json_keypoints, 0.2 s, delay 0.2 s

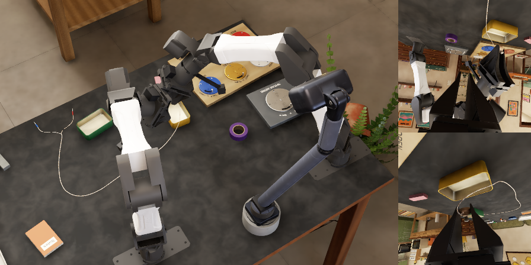R 433 29 71, 23 54 -81, -94 34 -4, 21. L 319 115 171, 8 -83 -56, 100 7 4, 15. Camera -672 563 1595, 51 -29 -81, -49 -87 0
{"right": {"points": [404.8, -35.9, 168.1, 451.8, 22.1, 71.9, 413.6, 36.0, 70.3]}, "left": {"points": [309.1, 214.6, 237.8, 336.2, 116.5, 171.9, 301.1, 113.9, 170.6]}}

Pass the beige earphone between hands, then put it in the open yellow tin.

{"right": {"points": [405.2, -32.7, 154.3, 448.9, 23.2, 55.9, 414.9, 35.7, 54.6]}, "left": {"points": [309.0, 214.5, 237.7, 336.1, 116.4, 171.7, 301.0, 113.9, 170.5]}}
